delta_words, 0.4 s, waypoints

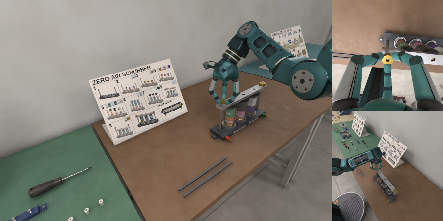R 199 354 617, 0 100 0, 98 0 19, 22, tips 0 -20 151, 16 10 152, -16 9 152. Base. Camera 1336, -4 53 84, 100 8 0

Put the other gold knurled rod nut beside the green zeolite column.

R down 7 tipaway 0 close 15t500509496i488493494m512493494 B500500500
